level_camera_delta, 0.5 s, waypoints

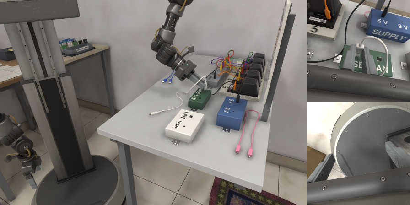R -611 786 705, 0 100 -1, -34 1 94, 110. L 196 368 810, 73 55 -41, -49 0 -87, 15. Base. Camera 1239, -2 48 87, 100 4 0

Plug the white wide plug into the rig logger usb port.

R500500500 L499513500500500500485 B500500500
